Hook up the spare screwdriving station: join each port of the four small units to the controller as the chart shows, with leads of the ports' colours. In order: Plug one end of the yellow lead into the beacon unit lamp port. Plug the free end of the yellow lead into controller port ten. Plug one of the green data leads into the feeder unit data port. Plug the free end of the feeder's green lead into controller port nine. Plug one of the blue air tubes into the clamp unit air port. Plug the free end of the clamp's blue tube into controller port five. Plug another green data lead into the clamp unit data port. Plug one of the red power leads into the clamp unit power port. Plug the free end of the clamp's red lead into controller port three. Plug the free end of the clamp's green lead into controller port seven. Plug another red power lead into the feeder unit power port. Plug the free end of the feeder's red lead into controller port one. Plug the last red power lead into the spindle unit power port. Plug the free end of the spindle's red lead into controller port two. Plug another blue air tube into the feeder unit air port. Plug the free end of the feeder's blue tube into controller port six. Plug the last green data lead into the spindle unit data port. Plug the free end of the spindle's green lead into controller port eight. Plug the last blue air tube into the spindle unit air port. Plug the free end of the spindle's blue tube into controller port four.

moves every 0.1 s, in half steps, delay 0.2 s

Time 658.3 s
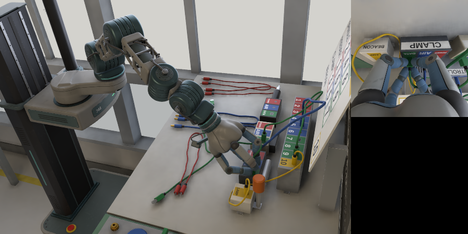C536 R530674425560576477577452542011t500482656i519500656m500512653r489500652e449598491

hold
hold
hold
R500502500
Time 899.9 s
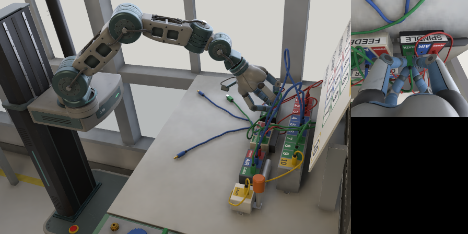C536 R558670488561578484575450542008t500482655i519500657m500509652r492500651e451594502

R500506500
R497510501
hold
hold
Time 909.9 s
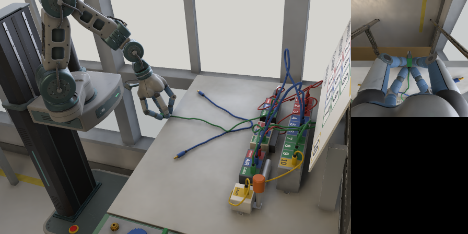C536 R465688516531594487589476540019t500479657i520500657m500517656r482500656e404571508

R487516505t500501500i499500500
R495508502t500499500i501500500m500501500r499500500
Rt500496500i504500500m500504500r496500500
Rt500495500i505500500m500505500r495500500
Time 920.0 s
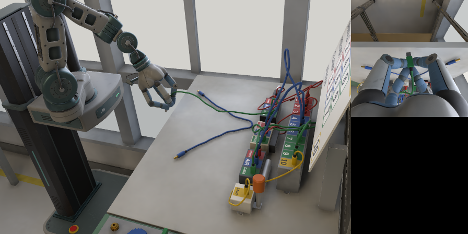C536 R474675513546587481584465542004t500485654i520500657m500509652r492500652e397569506

hold
R500500500499500497500
R500500500
hold
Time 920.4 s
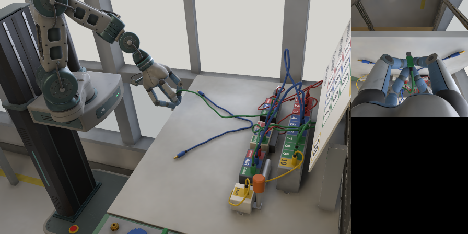C536 R478673511550584480582462543005t500485654i521500657m500509652r492500652e398569506

R506486496
R518466491
R534450479
R554442461502502496500
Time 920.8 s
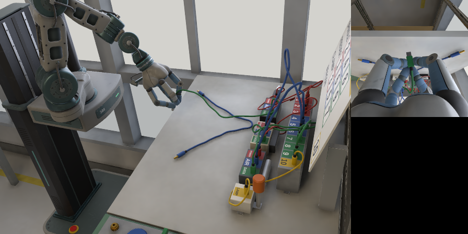C536 R478672510551584479582461543005t500485655i521500657m500509652r492500652e398569506

R567448443502502492500
R572460428501502489500
R571472421501502487500
R572476417504502486500
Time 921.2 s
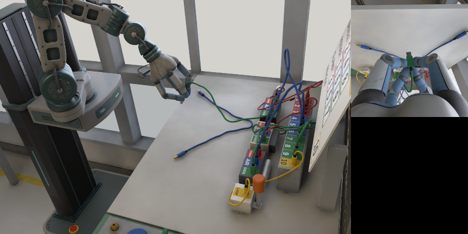C536 R489661503553583480581459542005t500485655i521500657m500509652r492500652e397569502

R572476417504502486500
R572478417502502486500
R574478418502502486500
R574476418502502486500e543524469
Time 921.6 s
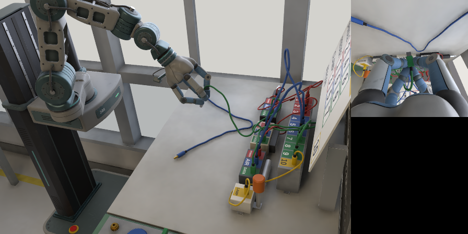C536 R505655485559578481578451540005t500485655i521500657m500509652r492500652e403570499

R574478418501502487500
R574482418501502487500
R579486427503502488500
R578490433502500490500
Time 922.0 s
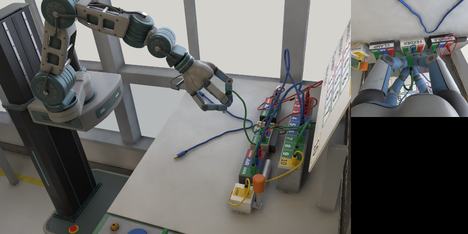C536 R520650467565573481574444538005t500485655i521500657m500509652r492500652e413574493

R576496438502500492500
R577502445501500494500
R579510455
R579514460
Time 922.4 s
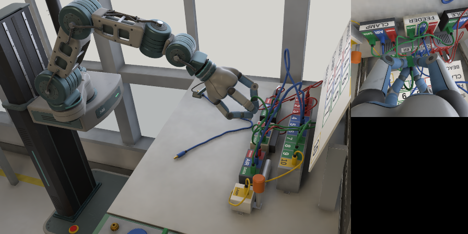C536 R537648452570569482570439536005t500485655i521500657m500509652r492500652e426581486

R570518464
R552520469
R538520471
R529522472
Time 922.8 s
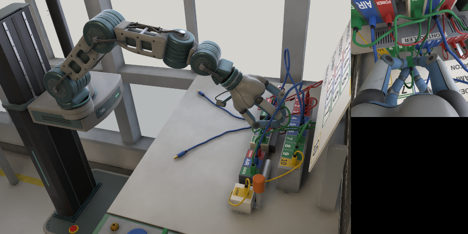C536 R553650442570569482570438536005t500485655i521500657m500509652r492500652e441591480

R524524472
R522522473
R516516481
R507508490
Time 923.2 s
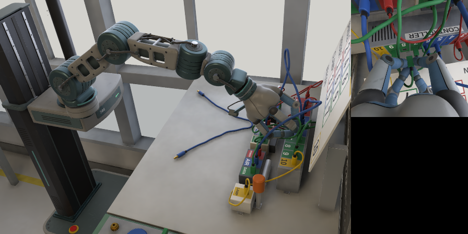C536 R560655436570569482570438536005t500485655i521500657m500509652r492500652e449598477

hold
hold
hold
R504504497501498498500
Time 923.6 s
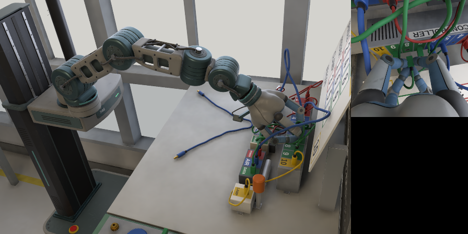C536 R561657433571568482570438536005t500485655i521500658m500509652r492500652e451601476

R504508495503496499500
R505510494504494500500
R507510494504494500500
R504512495
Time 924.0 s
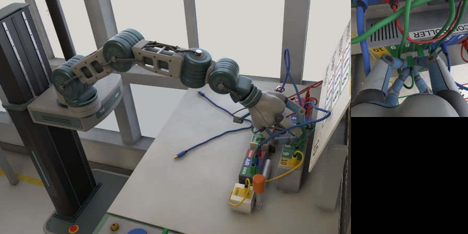C536 R562658433571568484569437537005t500485655i521500658m500509652r492500652e451602475

R503512499
R502512496
R504510495
R504506495
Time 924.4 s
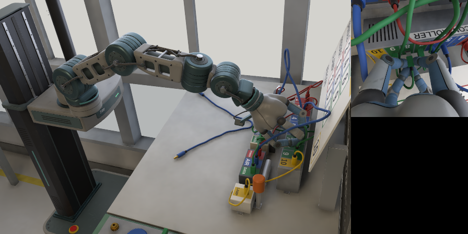C536 R563659433572568486568436537005t500485654i521500658m500509652r492500652e453605473

R504506497
R502508496
R499512497
hold
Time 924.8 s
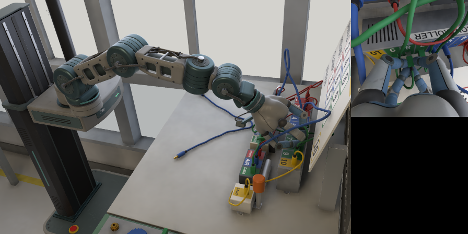C536 R564660432572568486568436537005t500485654i521500658m500509652r492500652e453606473

hold
hold
R501518498501500498500e496514494
R504526497500500496500
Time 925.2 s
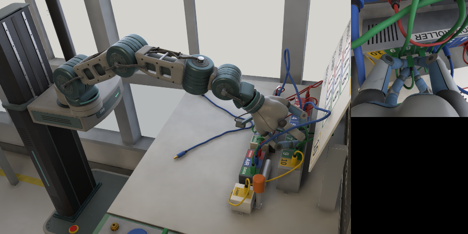C536 R564660432572568486567436537005t500485654i521500658m500509652r492500652e453606473

R504532497501500494500
R505536498500500496500
R504532497501500498500
R504530495
